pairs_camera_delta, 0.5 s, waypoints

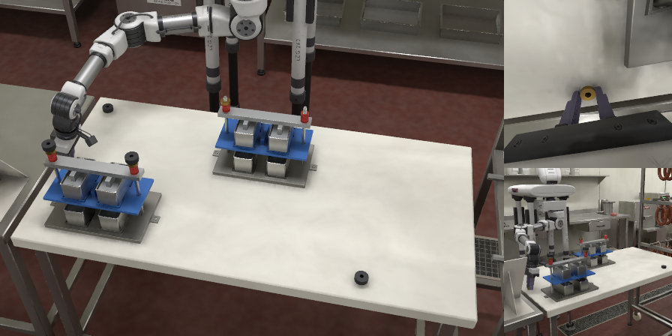R -558 -18 1940, -16 69 70, -17 68 -71, 27. Base. Camera 2140, -1 -72 -69

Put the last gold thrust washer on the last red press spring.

position x=+9 y=-18 z=-18 rotation rx=+0.5 ry=-0.1 rz=+0.1 grip=-11 | base forward=+0 left=+0 turn_left=+0.0
